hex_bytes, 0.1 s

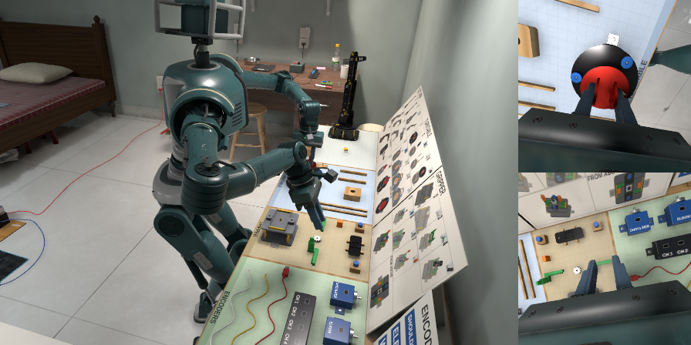R 173 612 828, 40 91 -13, -30 -1 -96, 27. L 190 665 1280, 0 100 0, -96 1 29, 32. Base. Camera 1547, 1 49 87, 100 -2 0

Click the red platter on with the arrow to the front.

800800800800800800C218007FF80F800800800CBF800800800
